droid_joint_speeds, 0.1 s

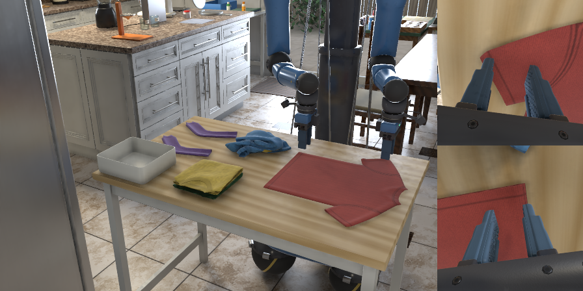R joints -39 2 96 0 -98 -48, 368 13 834, 0 0 -100, -100 6 0, 32. L joints 18 -18 113 0 -96 -112, 314 290 824, 0 0 -100, 100 -7 0, 40. Torso joints 746. Base. Camera 1814 457 1505, -80 -44 -41, -47 88 -3

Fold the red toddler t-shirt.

[0.00, 0.00, -0.06, 0.00, 0.06, 0.00, 0.66, 0.00, 0.00, -0.02, 0.00, 0.03, 0.00, 0.57, -0.001, 0.000, 0.000, 0.00]
